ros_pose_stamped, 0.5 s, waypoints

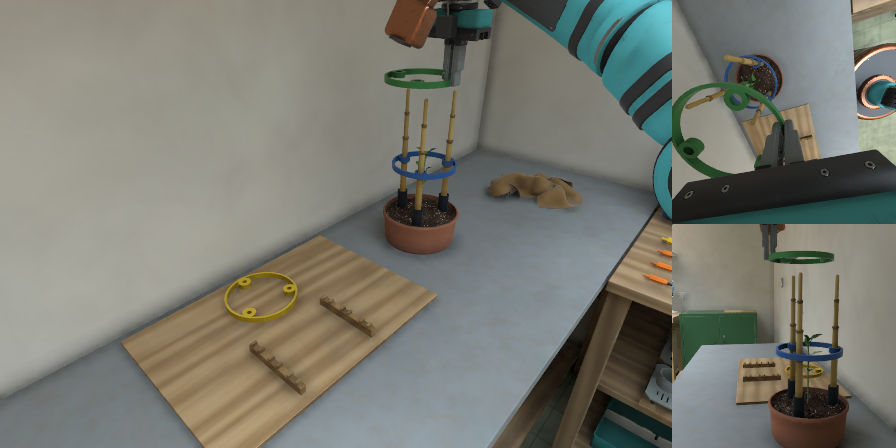R 545 -529 417, 0 0 -100, -90 44 0, 4. Base. Camera 433 347 590, 33 -80 -50, -93 -37 -3
pose: {position: {x: 0.5445, y: -0.5287, z: 0.4166}, orientation: {x: 0.527, y: -0.850, z: 0.000, w: 0.000}}
gripper: {position: 0.0042}
base: {forward: 0.0000, left: 0.0000, turn_left: 0.000}

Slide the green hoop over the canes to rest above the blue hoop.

pose: {position: {x: 0.5344, y: -0.5805, z: 0.3972}, orientation: {x: 0.527, y: -0.850, z: 0.001, w: 0.003}}
gripper: {position: 0.0003}
